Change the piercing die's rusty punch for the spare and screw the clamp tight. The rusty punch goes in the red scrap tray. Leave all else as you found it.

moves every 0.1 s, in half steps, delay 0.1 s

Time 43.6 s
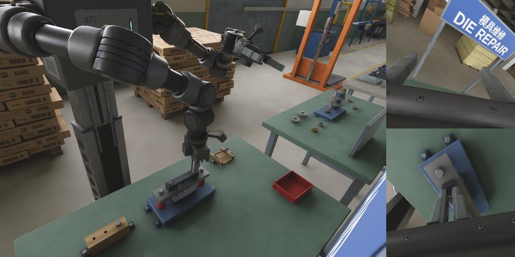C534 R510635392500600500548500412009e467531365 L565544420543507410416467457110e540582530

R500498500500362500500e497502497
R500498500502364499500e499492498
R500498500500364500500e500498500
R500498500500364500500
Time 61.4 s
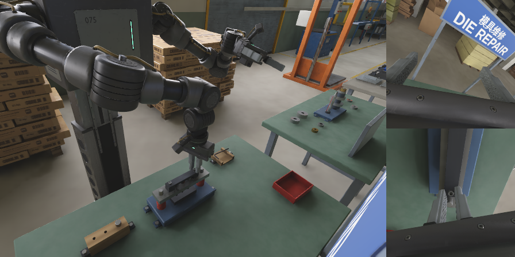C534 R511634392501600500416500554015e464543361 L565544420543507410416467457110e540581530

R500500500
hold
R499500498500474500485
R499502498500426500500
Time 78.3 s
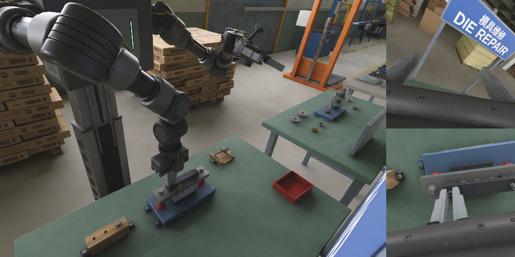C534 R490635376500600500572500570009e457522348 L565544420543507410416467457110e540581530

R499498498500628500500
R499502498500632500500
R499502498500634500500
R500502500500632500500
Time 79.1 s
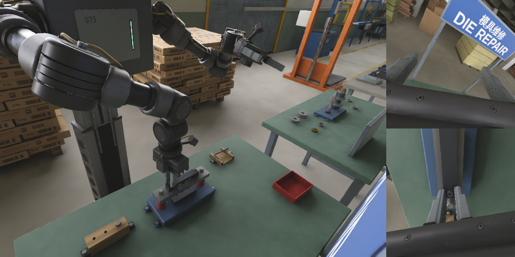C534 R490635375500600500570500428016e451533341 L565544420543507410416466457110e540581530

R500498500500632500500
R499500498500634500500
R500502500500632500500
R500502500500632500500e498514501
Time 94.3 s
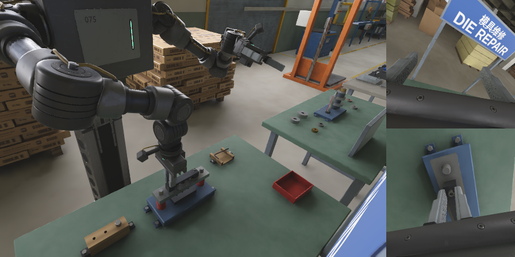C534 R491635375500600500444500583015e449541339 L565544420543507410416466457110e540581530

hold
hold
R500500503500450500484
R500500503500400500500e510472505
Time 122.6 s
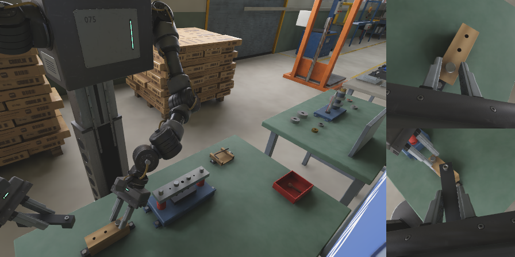C534 R417629335570571505507500400024e323535330 L452652348465579449417500556031e498594443

L500500503502498499500
hold
L500498500500500500500
hold
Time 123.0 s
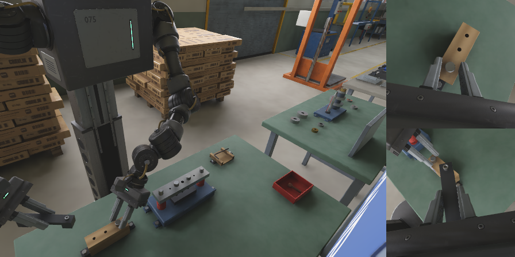C534 R417629335570571505507500400024e323535330 L452652348466579449416500555031e498594443

L501500502500500500469
hold
hold
hold
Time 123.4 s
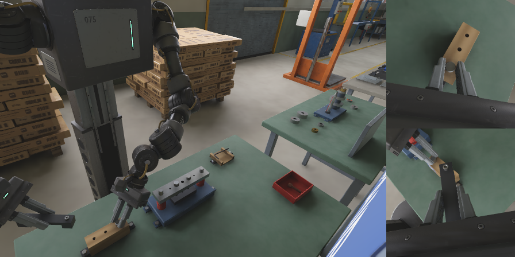C534 R417629335570571505507500400024e323535330 L452652348466579449417500555016e498594443

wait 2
L500488500
L500476500
L500456500
L501442502
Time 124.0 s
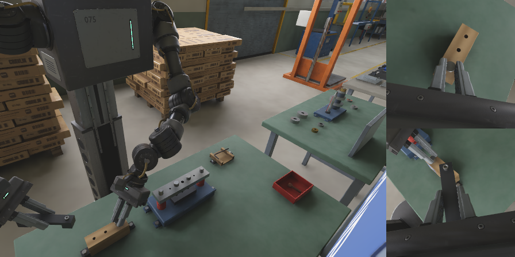C534 R417629335570571505507500400024e323535330 L452651348466579449417500555016e499594443

L507432505500502500500
L515432511500504500500
L538436528500508500500e540486510
L562438544500512500500e558486524
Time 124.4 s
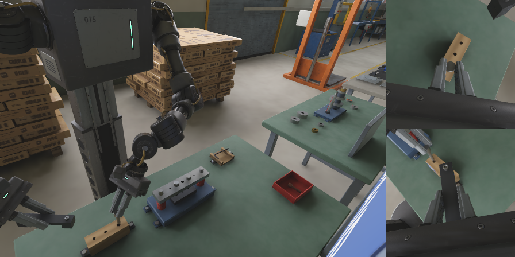C534 R417629335570571505507500400024e323535330 L453639349466579449417500556016e502591441

L584442560500516500500
L593446568500518500500e591468541
L598456574500520500500e609450549
L600462575501520502500e619430555
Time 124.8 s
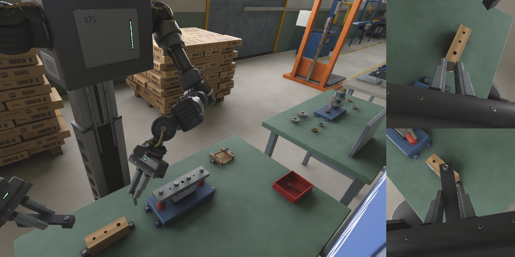C534 R417629335570571505507500400024e323535330 L467628359462579452422500563016e515587447

L602470578501520502500e612430565
L604478577501520502500
L600490575500520500500
L590500567500518500500e559460562
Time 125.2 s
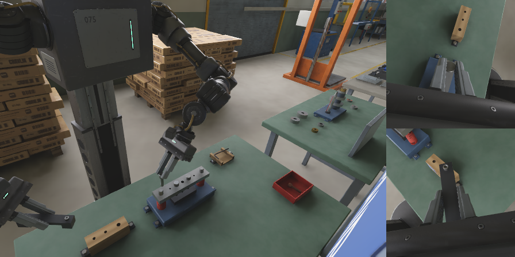C534 R417629335570571505507500400024e323535330 L486622373456579458431500572016e535576459

L564520550500514500500e541472547
L538532528
L512536511
L505528503
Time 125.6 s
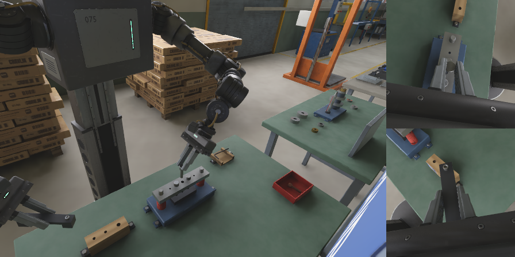C534 R417629335570571505507500400024e323535330 L499624383452579462438500578016e543571469

L500516500
hold
hold
L501500502
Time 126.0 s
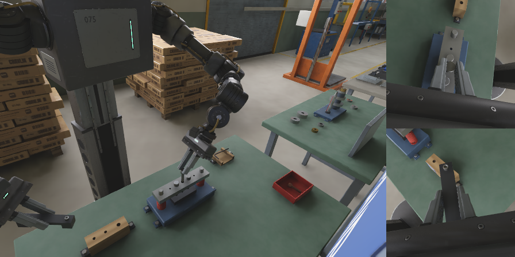C534 R417629335570571505507500400024e323535330 L500628383452579462438500578016e543573469

hold
L500502500
L500506500
L498510501
L500512503
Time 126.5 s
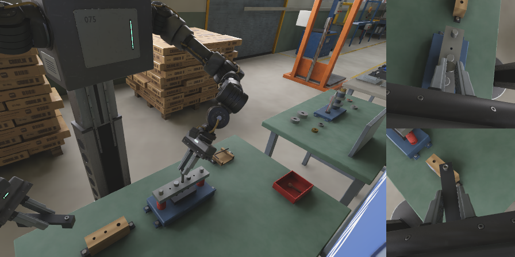C534 R417629335570571505507500400024e323535330 L500629383452579462438500578016e543573469

L501512502
L501512502
L500512500
L500512500
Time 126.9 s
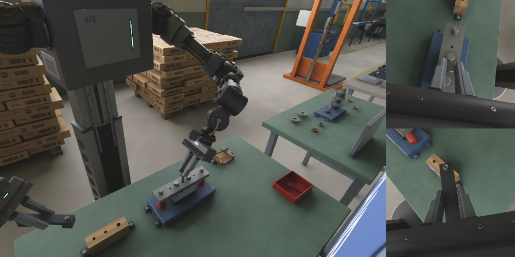C534 R417629335570571505507500400024e323535330 L500631383452579462438500578016e542574470

L500512500
L500512500
L500510500
L500510500
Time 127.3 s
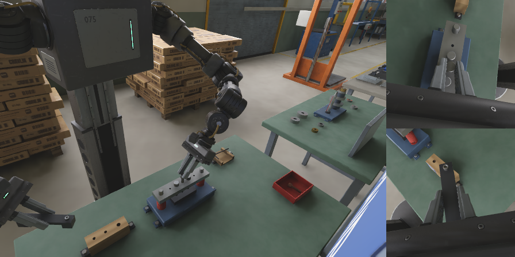C534 R417629335570571505507500400024e323535330 L500634383452579462438500578016e541575470

L500512500
L500512500
L500512500
L500512500
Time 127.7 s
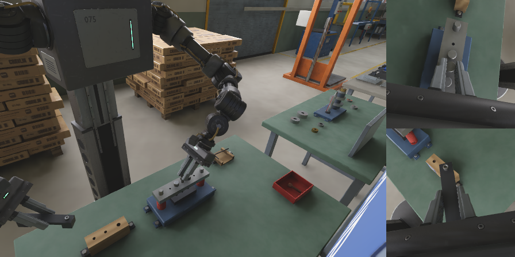C534 R417629335570571505507500400024e323535330 L500636383452579462438500578016e541576470

L500512500
L500512500
L500512500
L500512500
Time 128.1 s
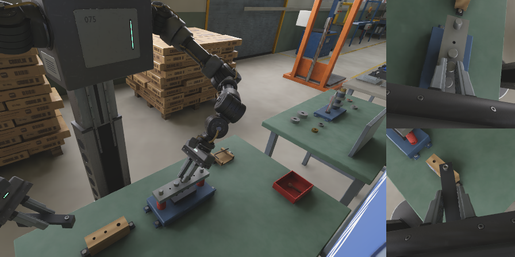C534 R417629335570571505507500400024e323535330 L500638383452579462438500578016e540577470

L500510500
hold
hold
L500502500502500499514
hold
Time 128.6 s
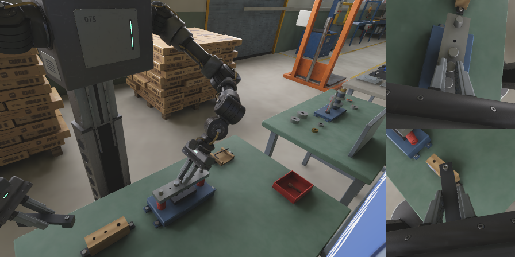C534 R417629335570571505507500400024e323535330 L500640383452579462438500578016e540578470

hold
hold
L498498501
L500486503
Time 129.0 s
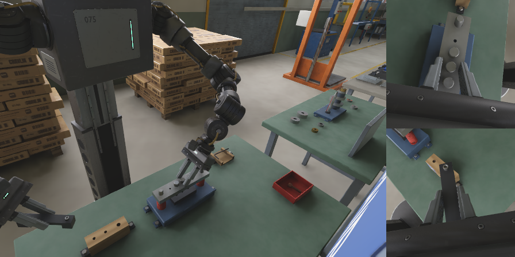C534 R417629335570571505507500400024e323535330 L500640383452579462438500578030e540578469

R503498503 L501474504
R518498511499496498500 L513464518499500496500
R537498524500492497500 L524466540498500489500
R567496540500486497500 L545480570496498480500
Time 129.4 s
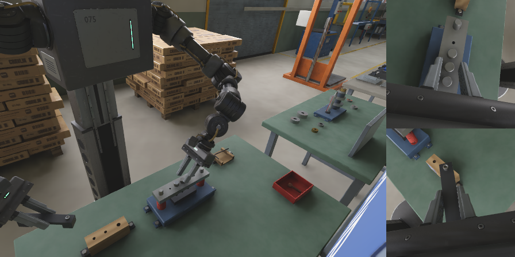C534 R417629335571571505507500400024e324535329 L500636384453580462438500578030e541576470

R591496553502482499500 L558496595495498473500
R608494563502478499500e591540453 L569510613497498469500
R610496566502478496500e601536452 L570516614497496469500
R606496564502478496500e607534458 L570522611497496469500
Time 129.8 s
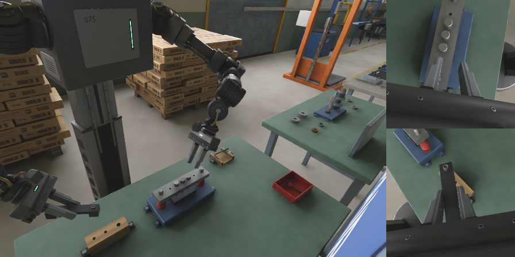C534 R433629344570570513518500402024e336542322 L510634400467585459438513577030e548574487

R606498564502478496500 L570526611495496467500
R606496564500478497500 L567530611495498467500
R606498564500478497500 L567534611495498467500
R607496563500480497500 L567538608495496470500
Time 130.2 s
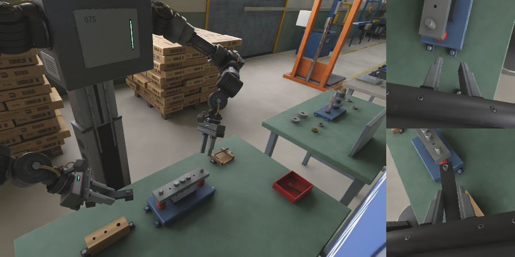C534 R453629356569568524532501405024e357549315 L523639421487589456441528575030e550572510

R605496563502480496500e624520490 L566542607495496470500
R592494555502482496500 L556538592496498474500
R575496546502484499500 L547532576499498477500
R564496537500486497500 L538528562497498481500e487474559
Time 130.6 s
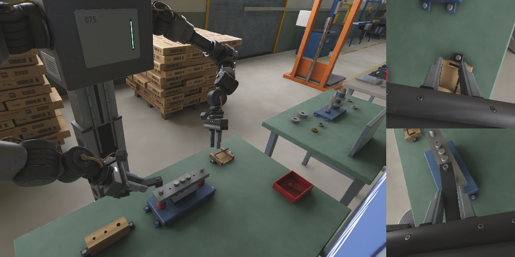C534 R473629368567566534545501410024e380553313 L536646441505588454446541573030e546570533

R560498535500488497500 L526524546497498484500e512448526
R556500534500488497500 L522516534498498489500e534428497
R557498532502488499500 L515512524498500491500e543426470
R559498531502488499500 L517512525499500493500e541430465
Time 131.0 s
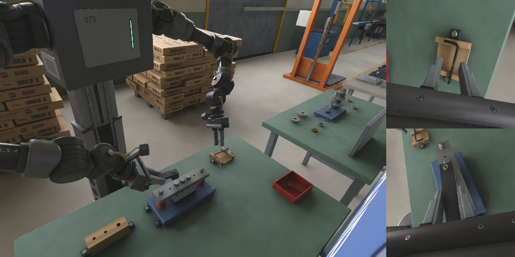C534 R485629376564566539552500415024e394555315 L541651450515587452450548572030e547562539

R567500537502486499500 L511508522e526452472
R572504543500486497500
R558518537500488497500
R534530524
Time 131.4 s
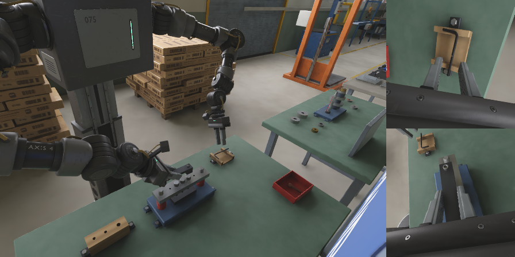C534 R498629382561565546560501420024e409556318 L544652454518586452452550572030e552552535

R512534508
R501526502
R499516498
R497506500 L500500500500498500500
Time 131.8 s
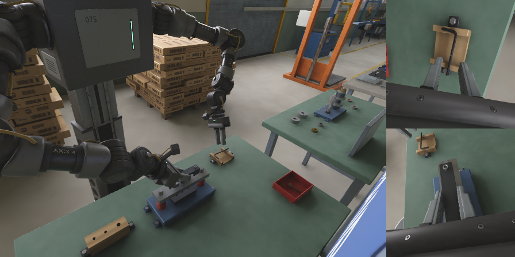C534 R503635385560564547562500421024e414560322 L544652454518586452452550572030e552552535

hold
hold
hold
hold
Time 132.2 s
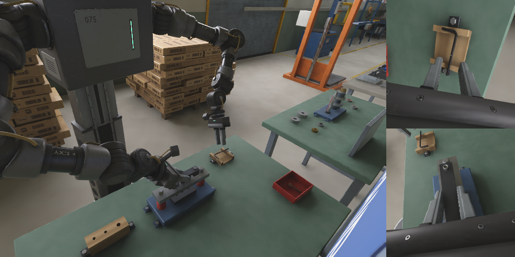C534 R502636386560564547562500421024e414561322 L544652454518586452451550571030e552553534

L497498500
R499498498
R499498498
hold
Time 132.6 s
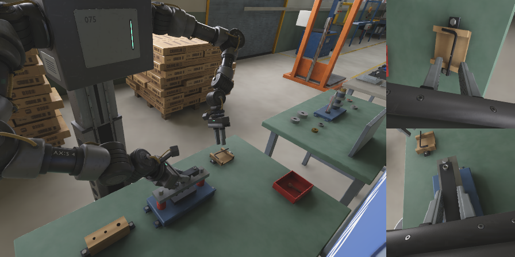C534 R502636385560564547562500421024e414561322 L544652454518586452451550571030e552553534

hold
R500502500505498496500
R500506500506498492500
R497510500
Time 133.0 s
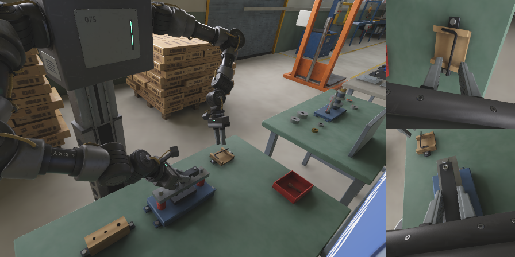C534 R502636385561563549562500422024e413561322 L544652454518586452451550571030e552553535

R497510500
R498510501502500499500
R501508502
hold
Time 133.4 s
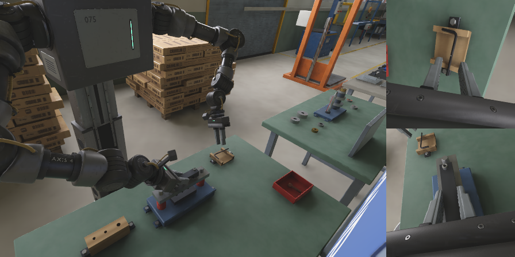C534 R502638385562561550562500422024e412564322 L544652454518586452451550571030e552553535

hold
hold
R500500500 B500500500
hold
hold
hold
R500498500
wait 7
R500500500500500500512
hold
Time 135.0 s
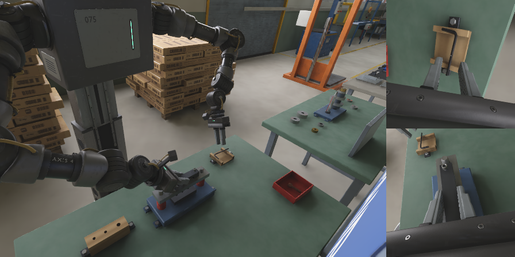C534 R502638385562561550562500422024e412564323 L544652454518586452451550571030e552553535

hold
hold
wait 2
R497490500
R497480503498498501500
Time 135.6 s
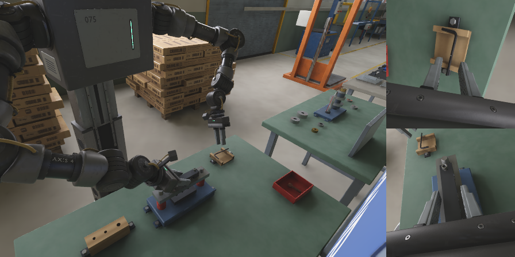C534 R502638385562561550562500422036e412564323 L544652454518586452451550571030e552553534

R501468504491488502500
R506464510480472504500
R513470518460444506500
R518484524443422510500
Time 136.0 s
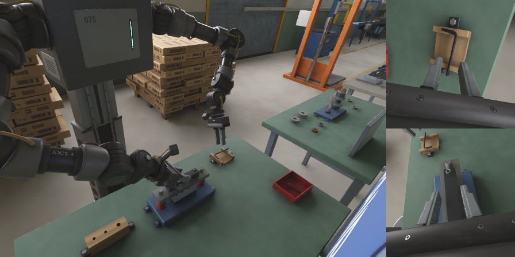C534 R502633386558564551568497427036e415559322 L544652454518586452451550571030e552553534

R522494526431410515500
R521496521424408519500
R523494517420410521500
R523492512419416523500
